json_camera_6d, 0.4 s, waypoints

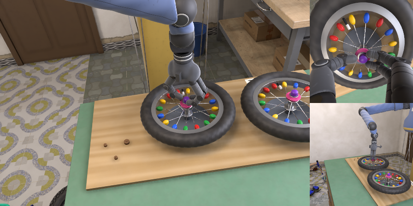R 111 -10 997, 11 74 67, 88 24 -42, 21, tips 0 -22 158, 15 21 161, -15 21 161. Camera 789, -11 -73 -67
{"arm": {"position": [0.111, -0.010, 0.997], "rotation": [0.468, -0.630, 0.619, 0.876, 0.241, -0.417], "gripper": 0.021, "thumb": [0.000, -0.022, 0.158], "index": [0.015, 0.021, 0.161], "middle": [-0.015, 0.021, 0.161]}}

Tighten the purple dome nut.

{"arm": {"position": [0.112, -0.009, 0.995], "rotation": [-0.311, -0.612, 0.727, 0.943, -0.293, 0.156], "gripper": 0.023, "thumb": [0.000, -0.022, 0.158], "index": [0.015, 0.022, 0.160], "middle": [-0.015, 0.023, 0.160]}}
